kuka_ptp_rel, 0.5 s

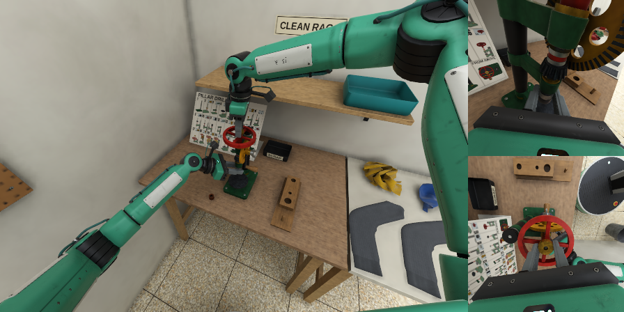R joints 121 13 -128 79 -53 71 155, 666 -70 330, 1 1 -100, -96 28 -1, 29. L joints 43 17 -49 80 87 -48 -51, 668 -73 134, 18 -89 -41, -98 -20 0, 27. Torso joints 675. Head -5 42. Camera 139 -6 692, 74 -6 -67, -9 -100 0

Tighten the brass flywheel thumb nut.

R: PTP_REL {A1 -0.16, A2 0.23, A3 0.18, A4 0.15, A5 -0.22, A6 -0.31, A7 1.25}
R: GRIP(43.9)
L: PTP_REL {A1 0.01, A2 -0.02, A3 0.01, A4 -0.07, A5 0.04, A6 -0.02, A7 -0.06}
L: GRIP(0.0)
